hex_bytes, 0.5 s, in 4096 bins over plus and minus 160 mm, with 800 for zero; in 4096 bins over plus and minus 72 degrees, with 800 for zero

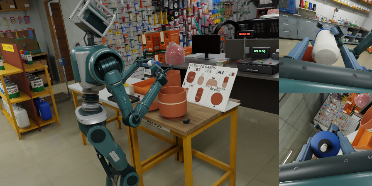R 80 298 1499, -6 -28 96, 61 75 25, 57. L 57 303 1536, 39 -1 -92, -92 -1 -39, 80. Base. Camera 643, -3 31 95, 99 11 0

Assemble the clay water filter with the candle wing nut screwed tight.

800800800800800800936800800800800800800CC1800800800
